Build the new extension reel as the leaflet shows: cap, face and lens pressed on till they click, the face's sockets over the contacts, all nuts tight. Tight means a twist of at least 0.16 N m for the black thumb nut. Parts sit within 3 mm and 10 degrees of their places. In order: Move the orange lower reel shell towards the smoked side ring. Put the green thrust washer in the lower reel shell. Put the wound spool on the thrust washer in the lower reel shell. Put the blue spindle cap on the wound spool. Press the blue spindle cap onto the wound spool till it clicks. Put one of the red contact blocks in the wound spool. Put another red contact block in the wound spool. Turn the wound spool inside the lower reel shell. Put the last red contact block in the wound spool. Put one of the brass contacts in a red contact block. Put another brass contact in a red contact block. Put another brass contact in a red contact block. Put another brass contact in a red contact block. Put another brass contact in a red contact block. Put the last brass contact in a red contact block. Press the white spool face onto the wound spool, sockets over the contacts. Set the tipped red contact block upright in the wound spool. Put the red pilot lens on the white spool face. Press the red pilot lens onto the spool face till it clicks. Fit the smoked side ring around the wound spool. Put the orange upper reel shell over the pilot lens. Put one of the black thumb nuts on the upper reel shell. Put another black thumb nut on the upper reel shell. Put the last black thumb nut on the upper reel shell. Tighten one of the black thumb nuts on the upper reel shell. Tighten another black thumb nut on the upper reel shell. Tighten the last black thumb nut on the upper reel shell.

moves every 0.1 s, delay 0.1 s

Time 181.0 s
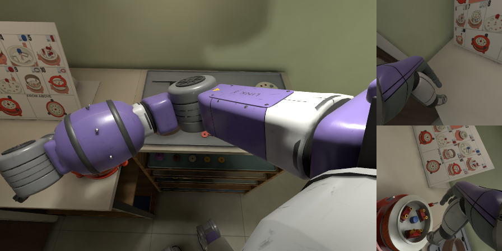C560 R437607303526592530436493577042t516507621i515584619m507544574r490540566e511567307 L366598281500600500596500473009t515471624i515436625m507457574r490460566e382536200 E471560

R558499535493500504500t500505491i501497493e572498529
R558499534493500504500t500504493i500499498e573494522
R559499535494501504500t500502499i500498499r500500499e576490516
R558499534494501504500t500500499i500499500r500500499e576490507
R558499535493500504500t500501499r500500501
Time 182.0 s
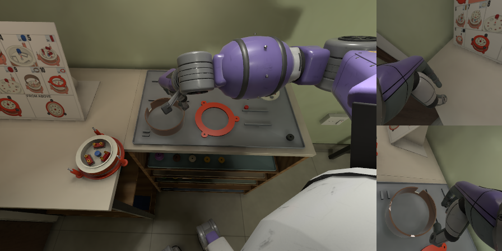C560 R495607337511599509438499578028t516517606i516576608m507544574r490540566e584551311 L366598281500600500596500473009t515471624i515436625m507457574r490460566e382536200 E471560

R563504520498518503500e543470478
R564505518499519503500e539470476
R563505517499519502500e533470477
R563504518499519502500
R565505519499519502500
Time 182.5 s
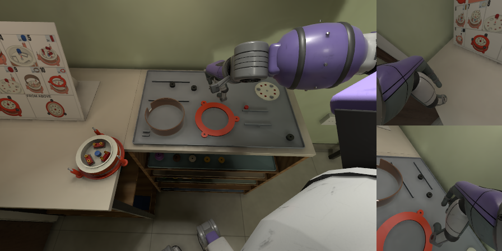C560 R527609347508600503465499594028t516517606i516576608m507544574r490540566e603536299 L366598281500600500596500473009t515471624i515436625m507457574r490460566e382536200 E471560

R563505517499519502500
R563504517499519502500
R563504518499519503500
R565505518499519503500
R561505517499518502500
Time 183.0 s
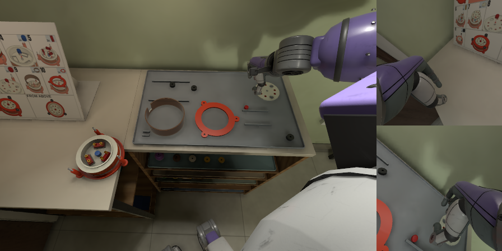C560 R559611356503600500498501600028t516517606i516576608m507544574r490540566e610523290 L366598281500600500596500473009t515471624i515436625m507457574r490460566e382536200 E471560

R558505516499518502500
R548509513500515502500
R530520508500509501500
R514527504
R503519501
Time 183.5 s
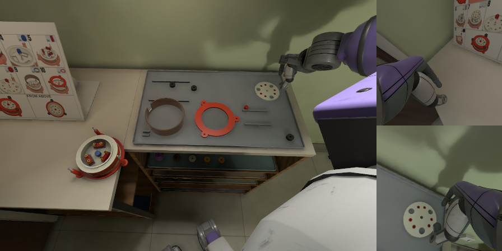C560 R582617362499600498522502598028t516517606i516576608m507544574r490540566e610523290 L366598281500600500596500473009t515471624i515436625m507457574r490460566e382536200 E471560

R500507500
hold
R499500499
R498503500
R496511500
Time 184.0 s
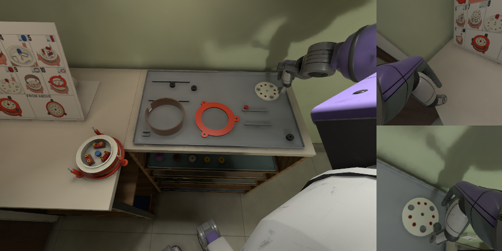C560 R583621362500600498522502598028t516517606i516576608m507544574r490540566e610524291 L366598281500600500596500473009t515471624i515436625m507457574r490460566e382536200 E471560

R494519500
R494520500
R496517501
R498514500
R499511500
